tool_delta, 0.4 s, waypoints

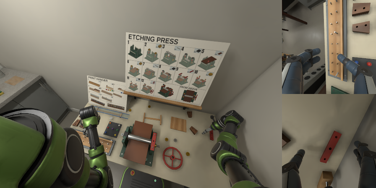R 596 870 324, 18 98 4, 96 -19 19, 126, tips 0 -73 145, 12 72 147, -12 72 146. L -370 758 276, -39 84 -38, 33 51 79, 43, tips 0 31 145, 12 -30 146, -12 -30 146. Base. Camera 1775, 0 77 64, 100 0 0

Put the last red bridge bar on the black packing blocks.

R502501497503505423500t500500500i500499500m500500500 L500500500500500500501t500500500i500500500m500500500 B500500500
